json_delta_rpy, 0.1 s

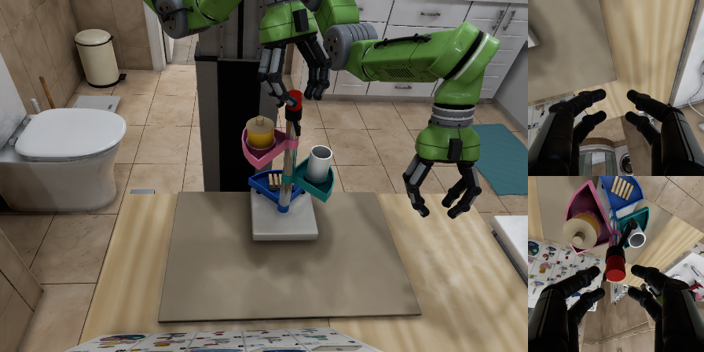R 437 97 1173, 38 24 -89, -43 90 6, 44, tips 18 -30 147, 18 30 147, -18 25 146, -18 -25 146. L 582 340 1048, 33 9 -94, 21 96 17, 29, tips 18 23 147, 18 -22 146, -18 -22 147, -18 23 147. Base. Camera 985 -21 1497, -72 9 -68, 6 100 7

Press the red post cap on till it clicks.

{"right": {"middle": {"middle_x": 0.0, "middle_y": 1.5, "middle_z": 0.5}}}
